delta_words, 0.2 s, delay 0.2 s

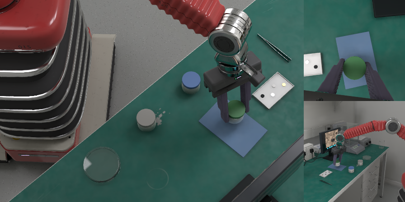R 152 1154 519, 12 96 -24, -89 -1 -46, 48. Camera 1209, -4 90 43, 100 5 0

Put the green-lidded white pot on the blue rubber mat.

R right 1 down 13 near 18 tipaway 0 close 5
